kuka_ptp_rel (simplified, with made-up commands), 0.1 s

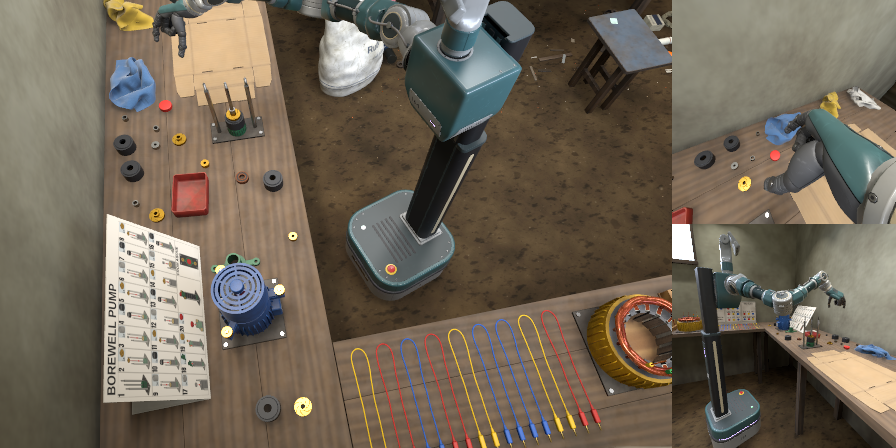R joints 31 68 -5 92 44 -79 76, 575 -536 1102, 45 21 -87, 41 -91 -1, 54, tips 15 0 124, 15 93 125, 6 44 74, -10 40 66, -21 40 59. Torso joints 725. Base. Camera 692 536 2036, -24 -36 -90, -87 50 3

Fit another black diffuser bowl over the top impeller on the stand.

PTP_REL {A1 -0.05, A2 0.02, A3 0.04, A4 0.01, A5 0.02, A6 0.02, A7 0.00}
SET_base({forward 4.3, left 5.2, turn_left 1.89})
